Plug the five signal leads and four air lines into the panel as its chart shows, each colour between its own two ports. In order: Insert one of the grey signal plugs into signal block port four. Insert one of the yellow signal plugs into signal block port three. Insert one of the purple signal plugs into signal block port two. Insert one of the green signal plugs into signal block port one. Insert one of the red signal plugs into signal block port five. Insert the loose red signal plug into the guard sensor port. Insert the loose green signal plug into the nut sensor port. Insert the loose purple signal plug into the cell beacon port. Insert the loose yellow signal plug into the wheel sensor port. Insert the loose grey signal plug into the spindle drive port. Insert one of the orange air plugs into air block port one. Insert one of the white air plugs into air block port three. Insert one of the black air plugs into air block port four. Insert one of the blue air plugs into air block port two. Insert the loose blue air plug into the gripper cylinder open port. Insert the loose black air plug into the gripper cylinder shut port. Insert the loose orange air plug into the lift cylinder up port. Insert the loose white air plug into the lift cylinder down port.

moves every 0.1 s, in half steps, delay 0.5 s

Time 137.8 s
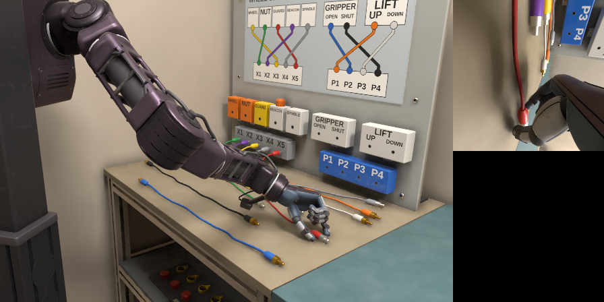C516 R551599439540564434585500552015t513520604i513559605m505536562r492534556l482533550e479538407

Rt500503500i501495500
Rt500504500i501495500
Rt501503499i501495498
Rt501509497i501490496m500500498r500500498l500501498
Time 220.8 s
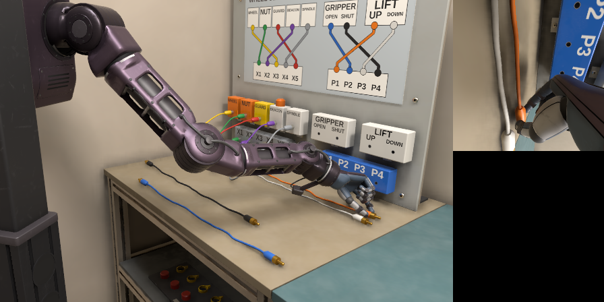C516 R586598465552564444573500568010t513523604i513555605m505537562r492534555l482533550e487554447

Ri501494500
Rt500505500i501494500
Rt500502499i501496499
Rt501508497i501491497m500500498r500500498l501500499
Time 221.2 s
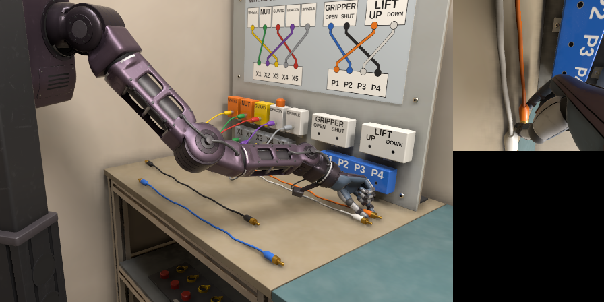C516 R586599465552564444573500568012t513522605i513556605m505537563r492534556l482533550e487554447

Rt501514495i502485494m500500497l501500498
Rt502517494i503485494r500500497
Rt502517494i503485494m500500497l501500498
Rm500500497r500500498l500500498
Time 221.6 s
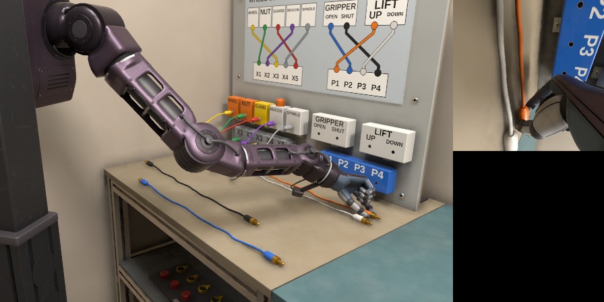C516 R586599465552564444573500568004t513527605i513552606m505537563r492534556l482533550e487554447

Rr500500498
Rm500500497r500500498l500500498
hold
Rm500500498r500500498l500501498
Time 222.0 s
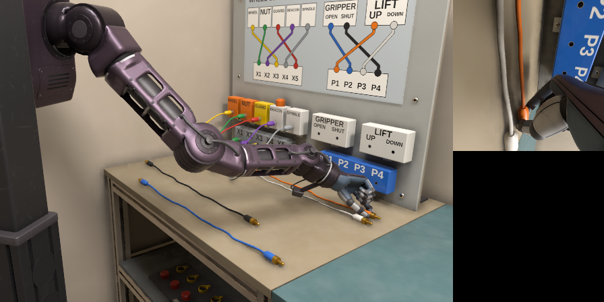C516 R586599465552564444573500568003t513528604i514550605m505537560r492534553l482533548e487554447

Rm500500498r500500498
R496494501
R493472505498498500500t503516494m500500498r500501498l500501498
R484446513492492503500
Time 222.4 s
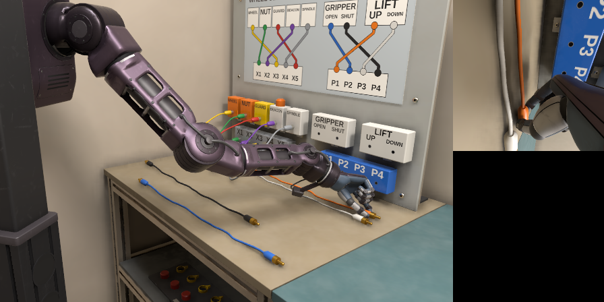C516 R586599465552564444573500568003t513528604i514550605m505537556r492534551l482533546e487554447

R463424531481476507500
R442422549470460512500
R432432561464450513500m500501499r499501499
R432448563462448513500
R438462562459448511500
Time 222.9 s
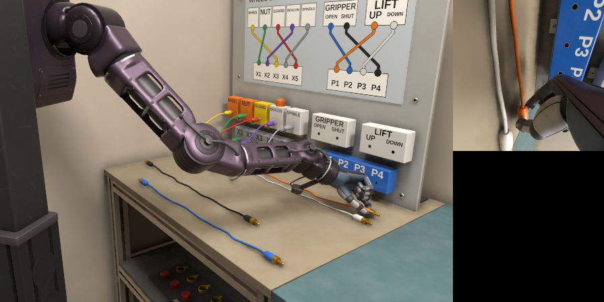C516 R585594467553563444572502570002t513529604i514550605m505537553r492534548l482535543e487554444

R442474561461446511500
R448482560463446509500
R455488557465444508500
R463496553465444506500
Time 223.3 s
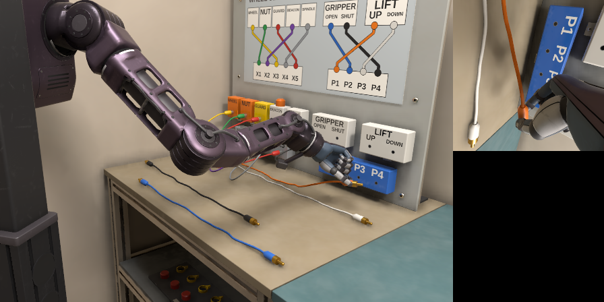C516 R573580477565555448547524585003t513529604i514550605m505538552r491535547l482535543e488549433

R471504552467444506500
R479510551468444504500
R489518551468442504500
R501528551470440503500
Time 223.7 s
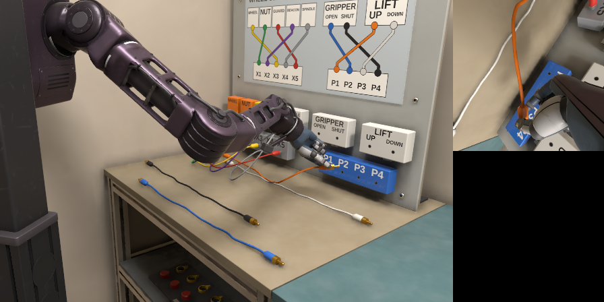C516 R564576489579547462512549586003t514529604i514550605m505538552r491535547l482535543e494540430

R513536550472442501500e526474546
R526542544480458502500e511504549
R531540537490476500500
R520526523496488501500
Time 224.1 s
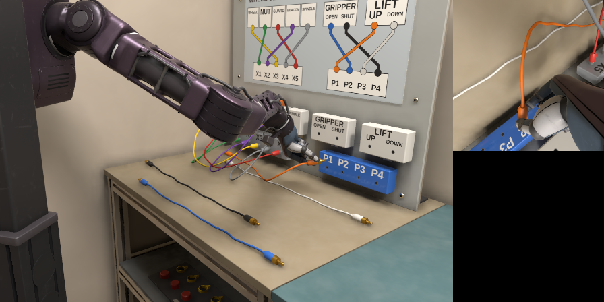C516 R559578500589543485479568571003t514529604i514550605m505538552r491535547l482535543e501531432

hold
R498500500
hold
hold
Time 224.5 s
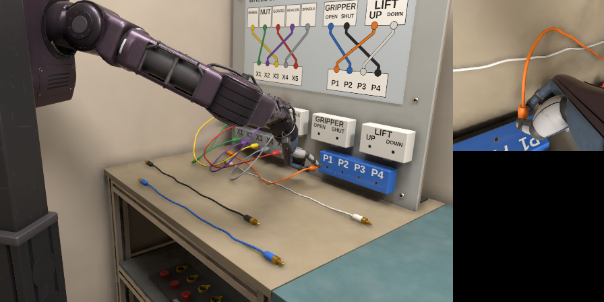C516 R564586510590543505460577550003t514529604i514550605m505538552r491535547l482535543e505530442

Rt503516495i501484494r500501500
hold
hold
hold
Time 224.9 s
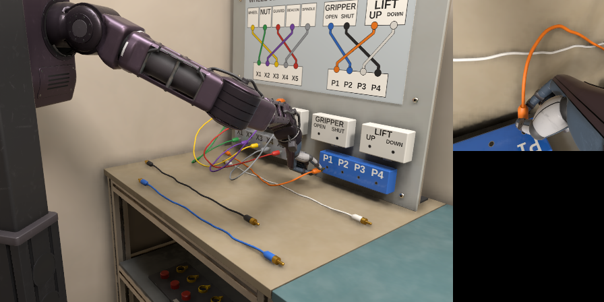C516 R565587511590543507459577549003t514529604i514550605m505538552r491535547l482535543e504531444

hold
hold
hold
Rt500515494
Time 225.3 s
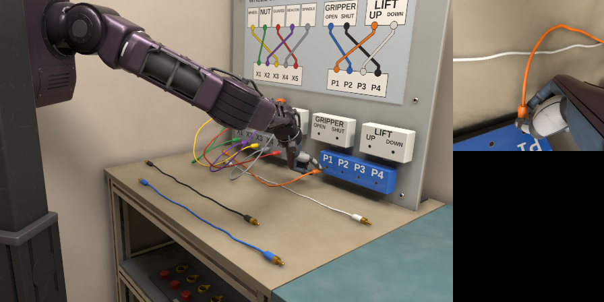C516 R565587511590543507459577549003t515529604i513551605m505538552r491536547l482535543e504531444

hold
R500498502498496502500
R505494505497490505500
R507492507497488505500
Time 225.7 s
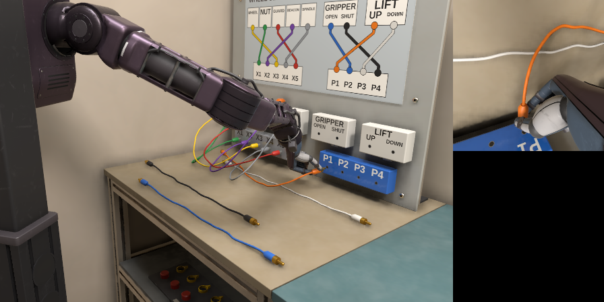C516 R565587511590543507459577549003t516529604i513551606m505538552r491536547l482535543e504531444

R507494507497490505500t499515495i503483493
R507498507
R507498507
R505500505
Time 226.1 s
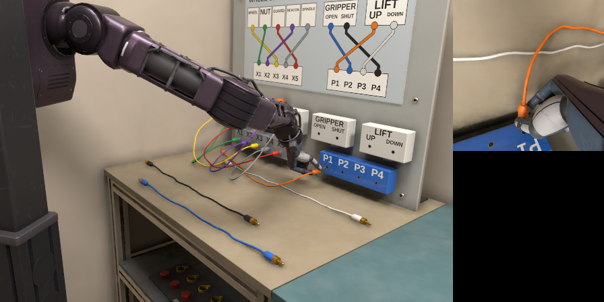C516 R566587511589545509456577547003t516529604i513551606m505538552r491536547l482535543e505530444

R503498506
R503498504
hold
hold
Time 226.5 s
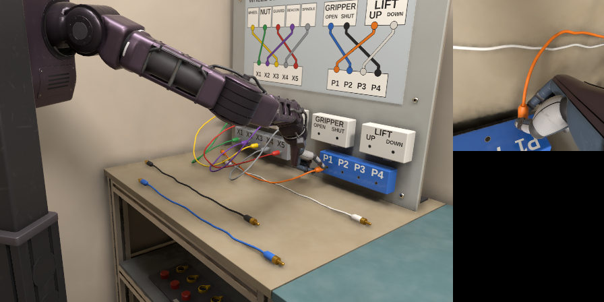C516 R568587513587547513453576544003t515529604i513550605m505538552r491536547l482535543e506530447

hold
hold
hold
hold
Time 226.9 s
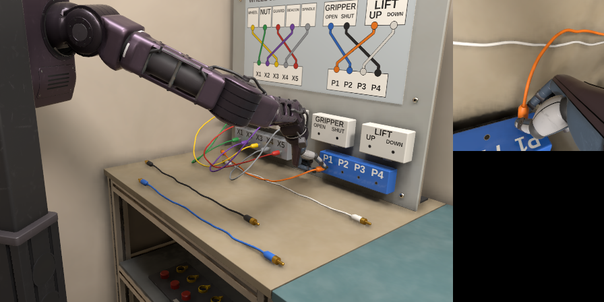C516 R569587513587547513453576544003t515529604i513550605m505538552r491536547l482535543e505530448

Rt499516494
hold
hold
hold
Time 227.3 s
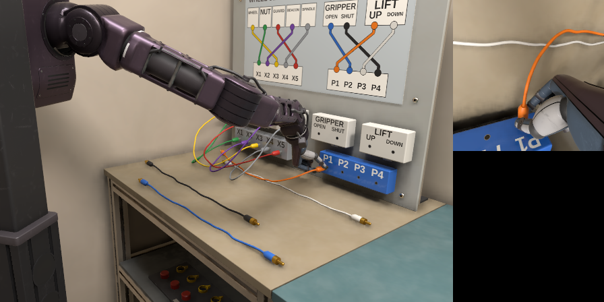C516 R569587513587547513453576544003t515529604i513550605m505538552r491536547l482535543e505530448

R505498505t500523490i505477489m500500501
R509498506t500527487i505473486
R512496508t501528487i506472485
R512498510
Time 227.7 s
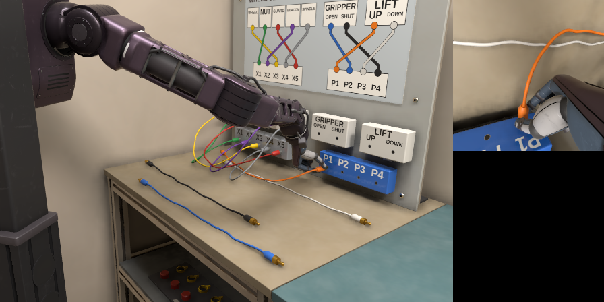C516 R569587513587547513453576544003t514529604i513550605m505538552r491536547l482535543e505530448

hold
hold
R507498505
hold
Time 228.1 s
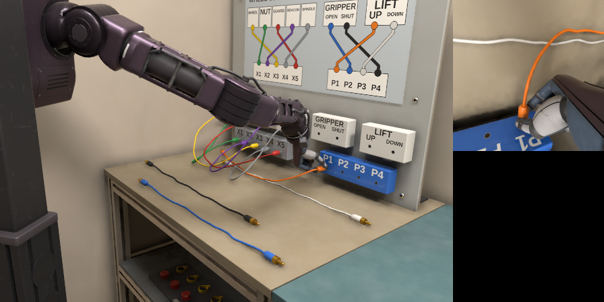C516 R570587514587547512452576544002t514530604i514550605m505538553r491536547l482535543e505530449

Rt499527487
R509496506
R512496508
R514498512
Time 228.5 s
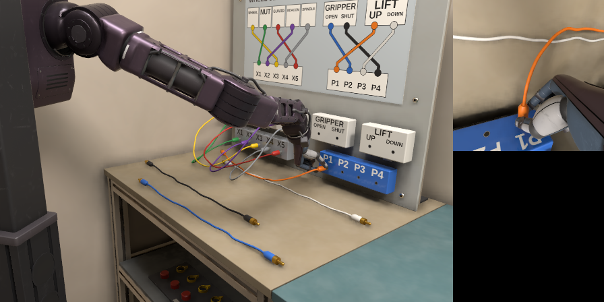C516 R570587514587547512452576544002t515530604i513550605m505538553r491536547l482535543e505531450

R517498513
R517496513
R512496510
Rt501526487
hold
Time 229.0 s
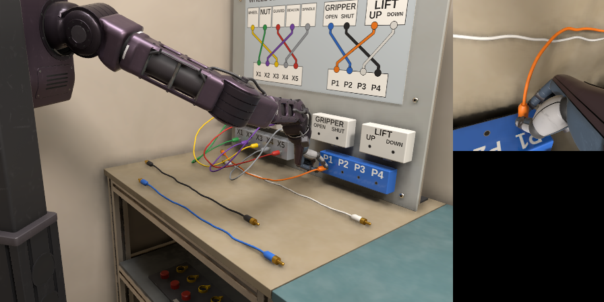C516 R571587515587548512452576544002t515530604i513550605m505538553r491536547l482535543e505531451

hold
R505498505
R498498500
R493498497
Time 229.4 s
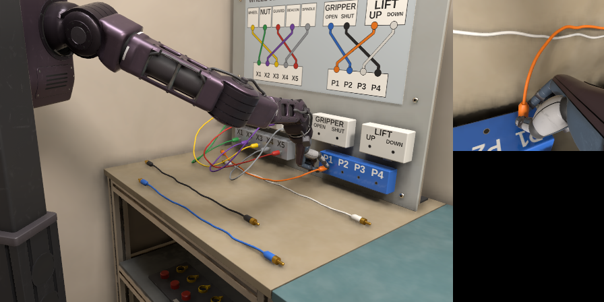C516 R571587515587548512452576544001t516531604i513551605m505538553r491536547l482535543e505531453

R489498496
R489498496
hold
Rt503527486
hold
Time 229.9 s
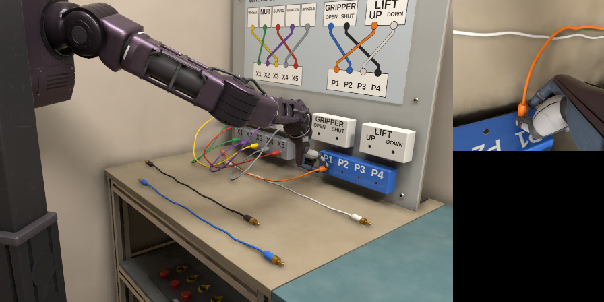C516 R571587515587547513452576544002t515530604i513551605m505538553r491536547l482535543e505531451

hold
R496496499
hold
hold
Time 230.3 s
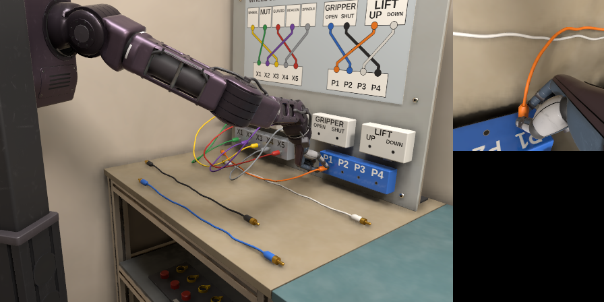C516 R571587515587547513453576544002t514530604i513551605m505538553r491536547l482535543e506530450

hold
R493498497t501517493i503482493
R491498495t500503499i500497499
Rt500498500i500502500
Rt501497500i500504500
Rt500492500i500507500m500500501r500499501l500500501
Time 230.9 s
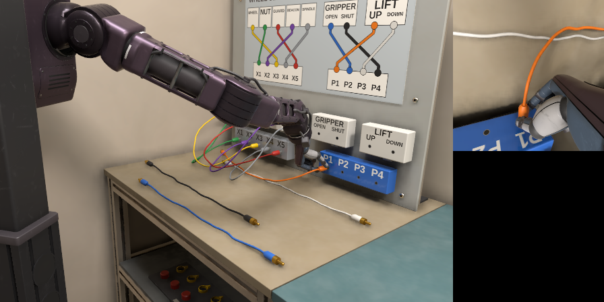C516 R571587515587547513453576544002t515530604i513551605m505538553r491536547l482535543e505531450

Rt499490500i500509499m500500502r500499504l500499503
Rt499493500i500505499m500499503r500499503
Rt499497500i500502500m500498507r500499505l501498504
Rr500499504l500500503
Rm500500505r500499504
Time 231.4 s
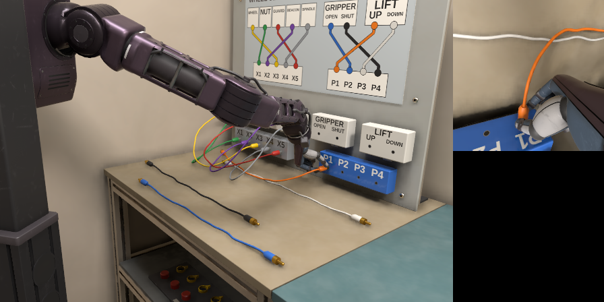C516 R570586514587547513453576544006t515527604i513554606m505538553r491536547l482535543e505530449

Rt499500500i500499500r500500502l500500501
Rr500500502l501500501
R488494500m500500501
R466480504
